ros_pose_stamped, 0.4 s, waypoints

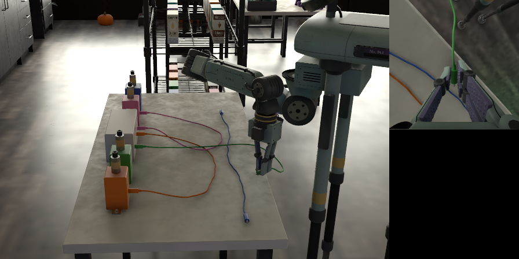R 248 287 49, -1 3 -100, -97 24 1, 11. Base. Camera -204 1655 793, 41 -82 -40, -90 -44 0
pose: {position: {x: 0.2478, y: 0.2866, z: 0.0489}, orientation: {x: -0.618, y: 0.786, z: 0.013, w: 0.006}}
gripper: {position: 0.0115}
base: {forward: 0.0000, left: 0.0000, turn_left: 0.000}

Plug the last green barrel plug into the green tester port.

pose: {position: {x: 0.3037, y: 0.3163, z: 0.0944}, orientation: {x: -0.528, y: 0.849, z: 0.033, w: -0.010}}
gripper: {position: 0.0005}
